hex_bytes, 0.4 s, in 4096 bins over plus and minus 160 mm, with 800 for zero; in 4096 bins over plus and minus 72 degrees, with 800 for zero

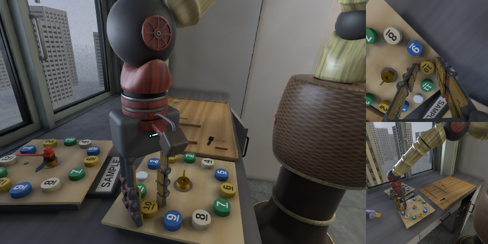R -48 268 250, 0 100 0, -81 0 -59, 40. Base. Camera 334, 2 39 92, 100 -5 0

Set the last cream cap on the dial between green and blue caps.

6C27096507FF7FF7E3B1B800800800
